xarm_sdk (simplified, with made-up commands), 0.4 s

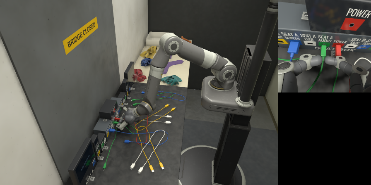R 675 229 44, 73 -2 -68, 3 -100 6, 4, tips 0 -18 159, 30 126 155, 0 10 162, -30 123 158. Camera 225 1206 1047, 24 -78 -58, -96 -27 -3
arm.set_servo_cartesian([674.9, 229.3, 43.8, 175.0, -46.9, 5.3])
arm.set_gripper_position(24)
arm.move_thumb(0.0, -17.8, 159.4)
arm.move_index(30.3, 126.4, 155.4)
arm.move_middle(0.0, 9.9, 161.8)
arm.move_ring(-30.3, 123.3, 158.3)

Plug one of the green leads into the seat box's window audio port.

arm.set_servo_cartesian([689.2, 228.6, 44.6, 175.1, -47.0, 5.1])
arm.set_gripper_position(0)
arm.move_thumb(0.0, 8.7, 140.0)
arm.move_index(30.3, 126.3, 155.5)
arm.move_middle(0.0, -29.4, 127.4)
arm.move_ring(-30.3, 126.6, 154.9)
